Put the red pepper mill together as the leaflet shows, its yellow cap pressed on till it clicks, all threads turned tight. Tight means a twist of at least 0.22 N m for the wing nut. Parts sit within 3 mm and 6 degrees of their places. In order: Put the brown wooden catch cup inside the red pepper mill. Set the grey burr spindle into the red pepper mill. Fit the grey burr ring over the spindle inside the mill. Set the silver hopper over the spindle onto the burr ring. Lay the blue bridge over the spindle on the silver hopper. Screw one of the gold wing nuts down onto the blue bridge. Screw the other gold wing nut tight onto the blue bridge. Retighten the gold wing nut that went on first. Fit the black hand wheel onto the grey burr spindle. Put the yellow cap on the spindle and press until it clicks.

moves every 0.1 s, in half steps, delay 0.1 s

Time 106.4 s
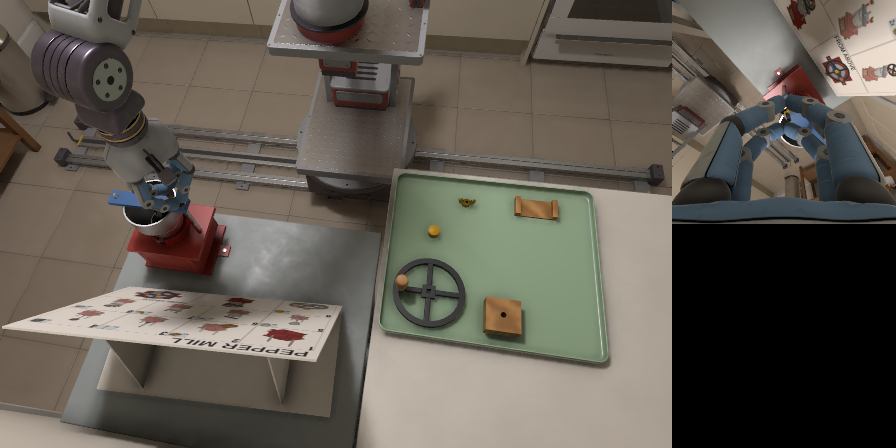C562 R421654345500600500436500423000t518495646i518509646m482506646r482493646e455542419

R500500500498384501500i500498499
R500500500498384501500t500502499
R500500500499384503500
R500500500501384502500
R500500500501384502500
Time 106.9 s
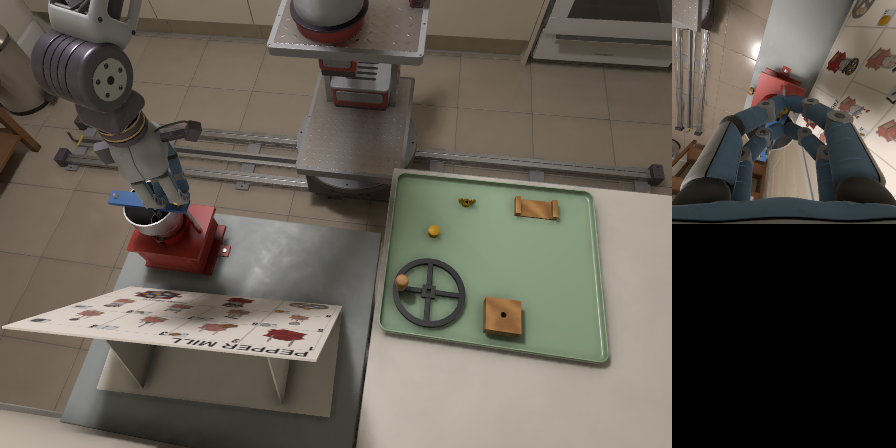C562 R421654345500600500544500410000t518496646i518509646m482506646r482493646e455542419

R500504500500394500500
R500518500
R500532500500500500500t500502499i500497499
R500528500500558500500
R500510500500594500500
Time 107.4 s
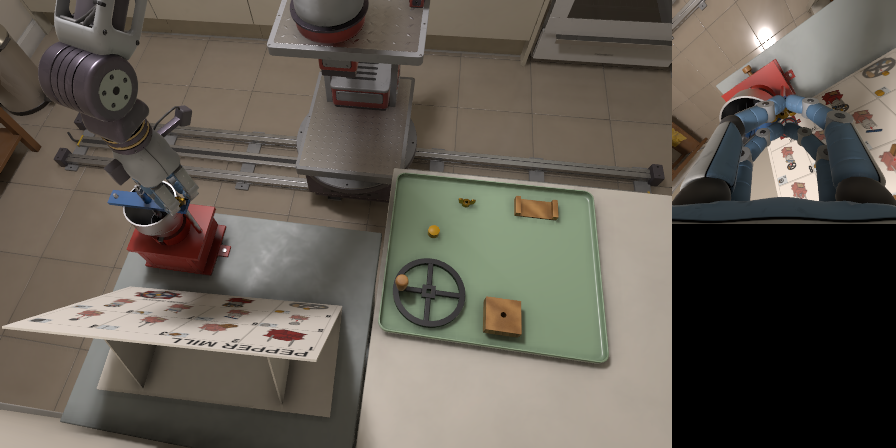C562 R421658345500600500574500433000t518496646i518509646m482506646r482493646e455543418

R500500500500612500500
R500500500500616500500t500503499
R500500500499616498500
R500500500501614497500
R501500502501614497500
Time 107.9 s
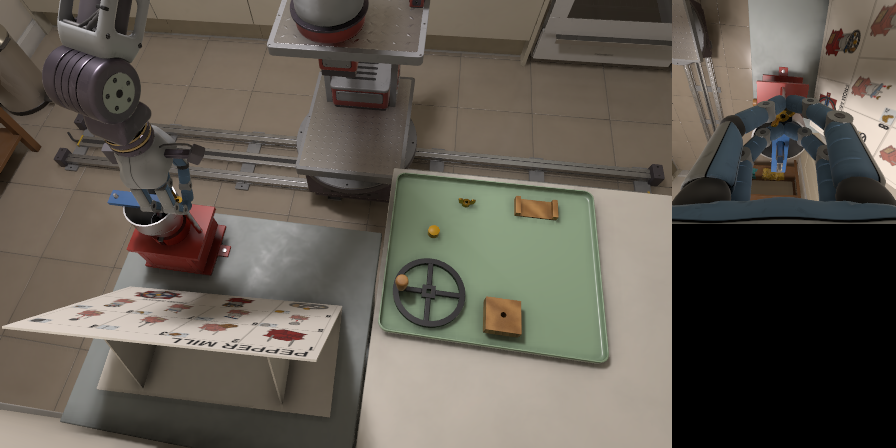C562 R420659345500600500473500404000t518496646i518509646m482506646r482493646e454544417

R501500502500616500500
R501500502500616500500m500497498
R500500500502616499500
R500500500502616499500
R500500500500616500500m500497499
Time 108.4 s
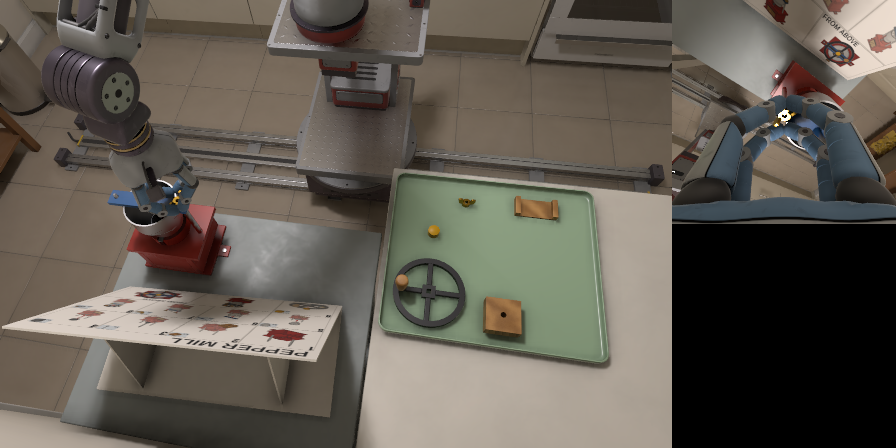C562 R420659346500600500403500474000t518496646i518509646m482506645r482493646e454544417

R502500499500614500500
R500500500499614498500r500502499
R500500500499616498500m500497499
R500500500500616500500
R500500500502616499500
